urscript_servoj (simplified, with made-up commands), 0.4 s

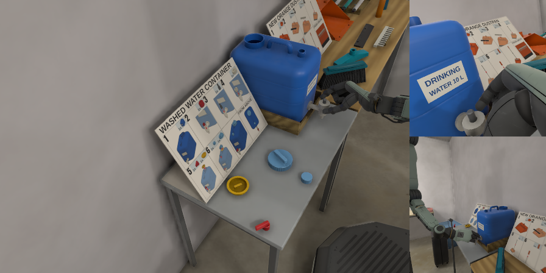R joints 39 -10 63 104 -38 -65, 489 -94 96, 64 52 -56, 71 -68 17, 31, tips 20 21 148, 19 89 150, 8 53 84, -13 49 75. Torso joints 834. Camera -21 787 935, 59 -38 -71, -62 -77 -10
servoj([0.6885, -0.1689, 1.0995, 1.8219, -0.6690, -1.1297])
rq_move(187)
set_thumb([0.020, 0.021, 0.148])
set_index([0.019, 0.089, 0.150])
set_middle([0.008, 0.053, 0.084])
set_ring([-0.013, 0.049, 0.075])
set_torso([0.834])

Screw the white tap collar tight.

servoj([0.7457, -0.1241, 1.0598, 1.6994, -0.7839, -1.0897])
rq_move(188)
set_thumb([0.020, 0.022, 0.148])
set_index([0.020, 0.090, 0.150])
set_middle([0.008, 0.052, 0.089])
set_ring([-0.013, 0.049, 0.079])
